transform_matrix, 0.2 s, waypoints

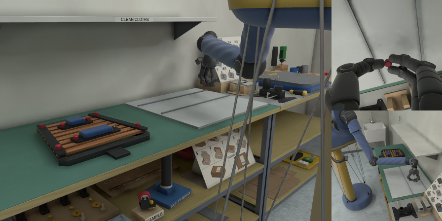R 395 -932 840, 0 -1 -100, 64 -77 1, 7, tips 0 -16 158, 15 13 160, -15 13 160. Base. Camera 82 763 1199, 30 -91 -28, -95 -32 0
matrix: 0.771 0.637 -0.001 0.395 0.637 -0.771 -0.014 -0.932 -0.009 0.010 -1.000 0.840; gripper: 0.007; thumb: 0.000 -0.016 0.158; index: 0.015 0.013 0.160; middle: -0.015 0.013 0.160
base: 0.000 0.000 0.000

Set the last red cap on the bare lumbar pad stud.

matrix: 0.771 0.637 0.000 0.411 0.637 -0.771 -0.004 -0.882 -0.002 0.003 -1.000 0.840; gripper: 0.003; thumb: 0.000 -0.014 0.157; index: 0.015 0.012 0.159; middle: -0.015 0.011 0.159
